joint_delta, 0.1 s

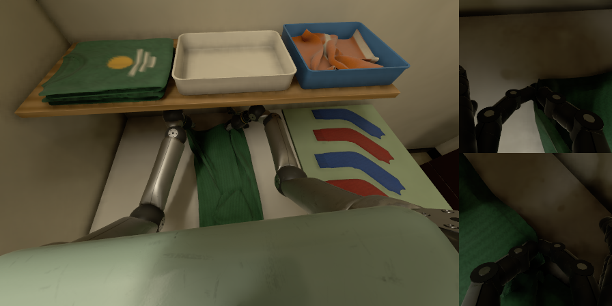R joints 32 -3 7 59 -53 -53 78, 707 -56 782, 40 54 -74, 84 -55 6, 0, tips 0 -5 144, 23 77 145, 0 7 148, -23 89 140. L joints 20 1 -18 90 21 -78 79, 680 152 835, 53 2 -85, -11 -99 -10, 0, tips 0 10 146, 23 -84 143, 0 -7 148, -23 -77 145. Torso joints 747. Base. Head -6 59. Camera 123 -8 1458, 51 -6 -86, -11 -99 0

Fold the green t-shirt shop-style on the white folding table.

R501500498497504503497500t500530479i500501500m500452459r500500500 L519502463488526498520500t500465476i500496497m500548459r500500500 B500500500
